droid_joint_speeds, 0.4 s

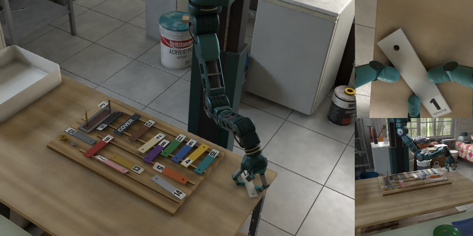R joints -46 33 85 15 -80 160, 426 397 -2, 0 0 -100, -36 -93 0, 43, tips 0 -30 137, 26 15 136, -25 15 137. Torso joints 613. Base. Camera 1652 707 1326, -69 -35 -64, -48 88 3

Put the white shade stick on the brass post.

[-0.01, 0.02, 0.06, -0.01, -0.07, 0.02, 0.82, 0.000, 0.000, 0.000, -0.003, -0.001, -0.001, 0.003, -0.001, -0.001, 0.000, 0.000, 0.000, 0.000]
